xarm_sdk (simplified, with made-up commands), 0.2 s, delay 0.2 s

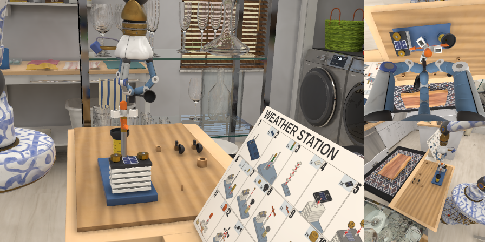R 430 -140 1125, -2 4 -100, 56 83 2, 8, tips 0 -12 130, 11 6 131, -10 5 130. Base. Camera 281 -1132 1336, 26 93 -27, 96 -26 3
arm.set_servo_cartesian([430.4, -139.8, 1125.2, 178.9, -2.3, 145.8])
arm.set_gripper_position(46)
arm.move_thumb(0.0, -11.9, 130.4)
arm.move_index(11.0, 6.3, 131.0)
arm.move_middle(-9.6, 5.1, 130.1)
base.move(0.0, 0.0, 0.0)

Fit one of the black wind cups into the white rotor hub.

arm.set_servo_cartesian([431.9, -139.4, 1119.0, 179.1, -1.6, 145.2])
arm.set_gripper_position(0)
arm.move_thumb(0.0, -7.9, 127.9)
arm.move_index(3.7, 2.8, 126.3)
arm.move_middle(-2.9, 2.3, 126.0)
base.move(0.0, 0.1, 0.0)
